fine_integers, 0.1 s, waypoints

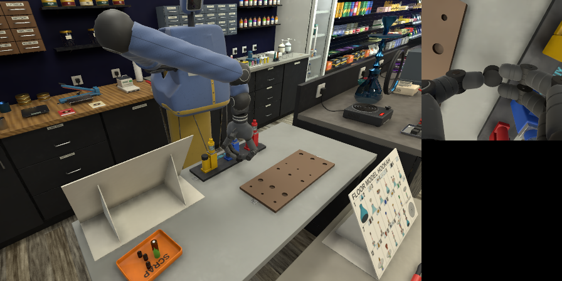R 654 -70 80, 0 0 -100, -85 -52 0, 19, tips 0 -22 159, 15 19 160, -15 20 160. Base. Camera 1379 -538 640, -80 37 -48, 44 89 -5
65373,-6964,7981,27421,-15328,-29,1879,0,-2188,15870,1517,1887,16007,-1517,1995,16029,0,0,0

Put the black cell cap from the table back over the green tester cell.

61724,-6958,10372,27390,-15235,-4,485,0,-1415,15514,1517,1294,15762,-1517,1294,15707,-13,2,-1
